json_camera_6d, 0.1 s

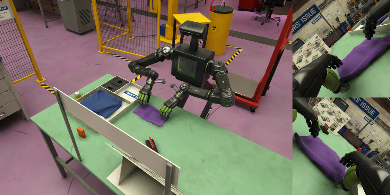R -5 40 1587, -13 93 36, -44 27 -86, 58, tips 15 10 124, 21 83 126, 4 84 125, -13 83 122, -28 85 109. L 137 114 1491, -24 87 44, 75 -12 65, 63, tips 15 -8 125, 21 -86 125, 4 -85 125, -12 -85 121, -28 -88 110. Base. Camera 1055, -2 -78 -62
{"right": {"position": [-0.005, 0.040, 1.587], "rotation": [0.888, 0.270, -0.372, -0.440, 0.267, -0.857], "gripper": 0.058, "thumb": [0.015, 0.010, 0.124], "index": [0.021, 0.083, 0.126], "middle": [0.004, 0.084, 0.125], "ring": [-0.013, 0.083, 0.122], "little": [-0.028, 0.085, 0.109]}, "left": {"position": [0.137, 0.114, 1.491], "rotation": [-0.612, -0.483, 0.626, 0.755, -0.120, 0.645], "gripper": 0.063, "thumb": [0.015, -0.008, 0.125], "index": [0.021, -0.086, 0.125], "middle": [0.004, -0.085, 0.125], "ring": [-0.012, -0.085, 0.121], "little": [-0.028, -0.088, 0.110]}, "base": [0.000, 0.000, 0.000]}

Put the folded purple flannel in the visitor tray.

{"right": {"position": [-0.006, 0.031, 1.577], "rotation": [0.894, 0.263, -0.364, -0.436, 0.320, -0.841], "gripper": 0.058, "thumb": [0.015, 0.010, 0.124], "index": [0.021, 0.084, 0.125], "middle": [0.004, 0.084, 0.125], "ring": [-0.013, 0.083, 0.122], "little": [-0.028, 0.085, 0.109]}, "left": {"position": [0.137, 0.105, 1.482], "rotation": [-0.616, -0.482, 0.624, 0.762, -0.163, 0.626], "gripper": 0.063, "thumb": [0.015, -0.007, 0.124], "index": [0.021, -0.085, 0.125], "middle": [0.004, -0.086, 0.125], "ring": [-0.012, -0.086, 0.121], "little": [-0.028, -0.087, 0.110]}, "base": [0.000, 0.000, 0.000]}
